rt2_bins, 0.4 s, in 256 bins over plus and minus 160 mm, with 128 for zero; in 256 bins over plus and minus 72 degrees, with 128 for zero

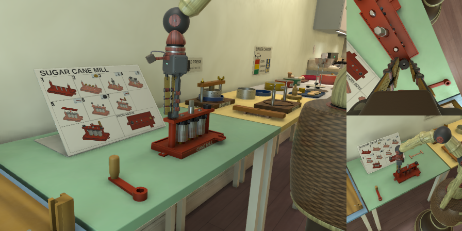R 499 333 148, 1 0 -100, -91 42 -1, 30. Base. Camera -101 991 355, 65 -72 -25, -73 -68 3

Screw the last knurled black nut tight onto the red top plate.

0 129 128 128 128 128 102 214 128 128 128
